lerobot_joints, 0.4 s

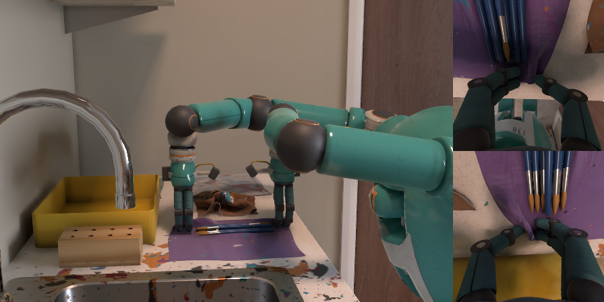R joints 120 42 -80 68 100 -91 -36, 603 -70 14, 0 1 -100, 2 100 1, 19, tips 0 -17 142, 12 19 144, -12 19 144. L joints 123 30 -73 104 -81 91 9, 376 -76 15, 1 0 -100, -4 -100 0, 22, tips 0 18 142, 12 -21 144, -12 -21 144. Torso joints 391. Base. Camera 637 1159 412, -11 -98 -18, -99 11 -1
{"right_j1.pos": 120.0, "right_j2.pos": 41.8, "right_j3.pos": -79.9, "right_j4.pos": 68.1, "right_j5.pos": 100.0, "right_j6.pos": -90.7, "right_j7.pos": -36.2, "right_grip.pos": 15, "right_thumb_x.pos": 0.0, "right_thumb_y.pos": -17.4, "right_thumb_z.pos": 142.4, "right_index_x.pos": 11.5, "right_index_y.pos": 19.2, "right_index_z.pos": 144.1, "right_middle_x.pos": -11.5, "right_middle_y.pos": 18.8, "right_middle_z.pos": 144.0, "left_j1.pos": 122.7, "left_j2.pos": 29.9, "left_j3.pos": -73.1, "left_j4.pos": 103.8, "left_j5.pos": -80.7, "left_j6.pos": 90.8, "left_j7.pos": 8.7, "left_grip.pos": 17, "left_thumb_x.pos": 0.0, "left_thumb_y.pos": 17.6, "left_thumb_z.pos": 141.5, "left_index_x.pos": 11.5, "left_index_y.pos": -21.1, "left_index_z.pos": 144.3, "left_middle_x.pos": -11.5, "left_middle_y.pos": -21.2, "left_middle_z.pos": 144.1, "t1.pos": 391.2, "forward.pos": 0.0, "left.pos": 0.0, "turn_left.pos": 0.0}

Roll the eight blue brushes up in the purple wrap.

{"right_j1.pos": 119.8, "right_j2.pos": 41.2, "right_j3.pos": -80.0, "right_j4.pos": 67.5, "right_j5.pos": 99.8, "right_j6.pos": -90.6, "right_j7.pos": -36.4, "right_grip.pos": 27, "right_thumb_x.pos": 0.0, "right_thumb_y.pos": -26.0, "right_thumb_z.pos": 145.4, "right_index_x.pos": 11.5, "right_index_y.pos": 24.8, "right_index_z.pos": 146.2, "right_middle_x.pos": -11.5, "right_middle_y.pos": 24.9, "right_middle_z.pos": 146.1, "left_j1.pos": 122.2, "left_j2.pos": 30.4, "left_j3.pos": -73.2, "left_j4.pos": 104.3, "left_j5.pos": -81.0, "left_j6.pos": 90.4, "left_j7.pos": 8.5, "left_grip.pos": 14, "left_thumb_x.pos": 0.0, "left_thumb_y.pos": 16.2, "left_thumb_z.pos": 143.1, "left_index_x.pos": 11.5, "left_index_y.pos": -17.8, "left_index_z.pos": 145.0, "left_middle_x.pos": -11.5, "left_middle_y.pos": -17.8, "left_middle_z.pos": 145.0, "t1.pos": 391.0, "forward.pos": -0.1, "left.pos": 0.2, "turn_left.pos": 0.0}
